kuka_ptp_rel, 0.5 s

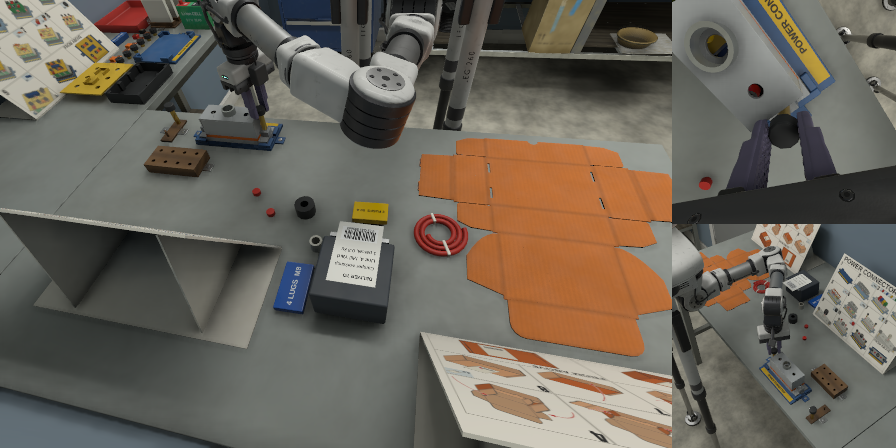R joints 1 93 76 129 79 99 165, 389 -328 90, 0 0 -100, -90 44 0, 24. Torso joints 563. Base. Camera 996 -6 524, -57 -16 -81, -18 98 -7

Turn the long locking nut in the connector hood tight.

PTP_REL {A1 -0.15, A2 0.69, A3 0.35, A4 -0.01, A5 -0.27, A6 -0.69, A7 -7.30}
GRIP(35.1)
